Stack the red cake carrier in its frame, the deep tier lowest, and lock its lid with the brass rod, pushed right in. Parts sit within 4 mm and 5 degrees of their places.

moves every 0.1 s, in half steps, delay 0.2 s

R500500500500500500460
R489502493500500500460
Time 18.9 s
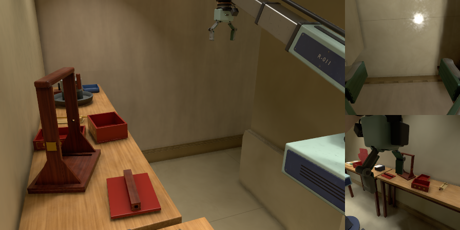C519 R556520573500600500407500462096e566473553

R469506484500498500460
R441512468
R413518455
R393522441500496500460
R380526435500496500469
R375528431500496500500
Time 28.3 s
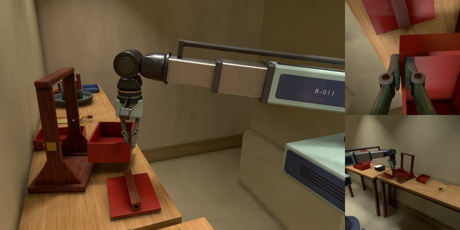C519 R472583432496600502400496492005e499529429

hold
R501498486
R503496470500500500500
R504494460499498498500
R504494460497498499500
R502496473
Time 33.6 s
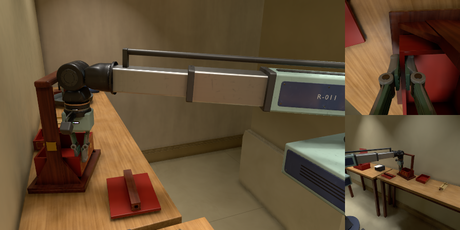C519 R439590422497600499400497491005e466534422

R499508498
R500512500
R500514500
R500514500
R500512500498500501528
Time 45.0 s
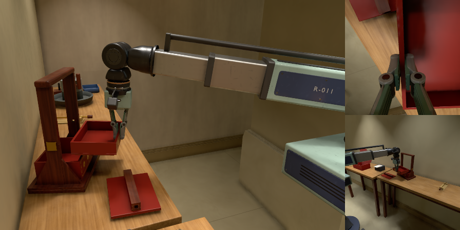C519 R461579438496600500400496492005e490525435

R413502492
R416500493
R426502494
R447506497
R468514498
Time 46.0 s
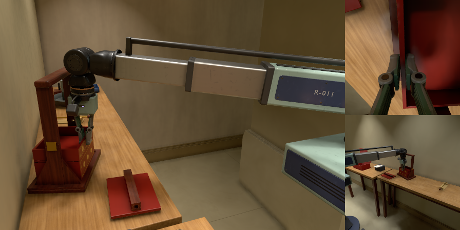C519 R438583436495600501400496492014e466528433

hold
hold
R500478500
R503458501
R514448501
R532452502
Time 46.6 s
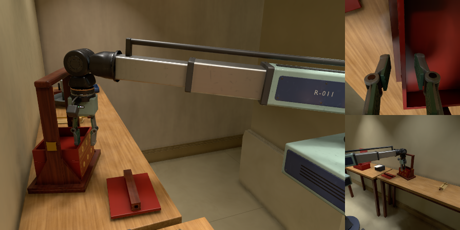C519 R438582436495600501400495492034e466528433

R564466501
R592478497499498503540
R617496480499494506540
R628510459497490511540
R625522433496484517540
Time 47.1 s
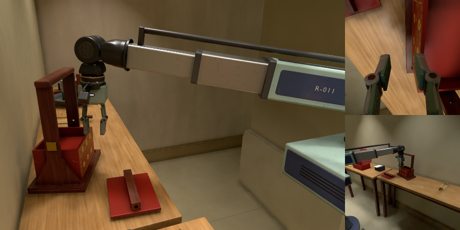C519 R448575436495600500401495491034e474521433

R617532416495480522540
R610538404496478524521
R604544401494478525500
R595556406495480522500
R583566421495482519500
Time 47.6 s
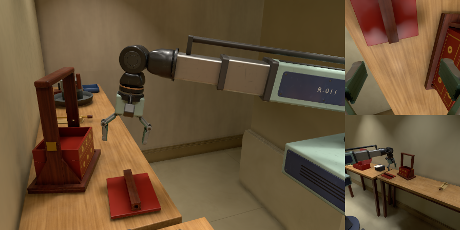C519 R472580421482598497404482480096e504526424

R559568443497486514500
R536564466
R516544483498496504500
hold
hold
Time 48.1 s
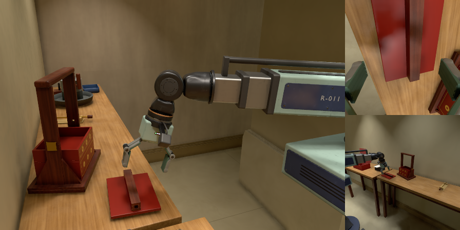C519 R486592408472596492409471471096e526538414

hold
hold
R496516500
R490532499
R486550497
R483554496
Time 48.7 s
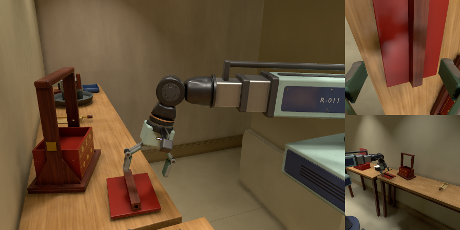C519 R486594408472596491409470471096e527540413

R485550495
R488540496
R493526497
hold
hold
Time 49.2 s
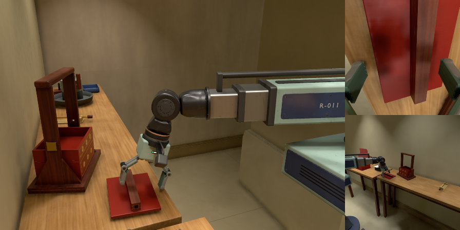C519 R483604407472596491409471471096e524548413

R500502500500500500460
R500500500500500500460
R500500500500500500460
hold
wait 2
R500500500500500500460
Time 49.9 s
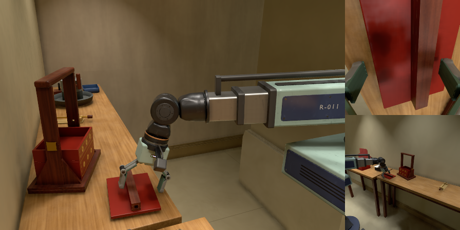C519 R483605407472596491409471471096e524550413

R497504499500500500490
R497500499500500500490
R497482499500500500490
R497458502
R494424509500502500500
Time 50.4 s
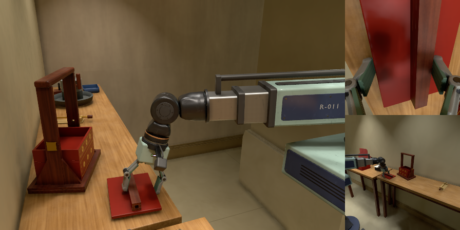C519 R483605407472596491409471471076e523549413

R488400522500504500500
R472394543500510500500
R459400567500514500500
R445414590500520500500
R436428603501522497500
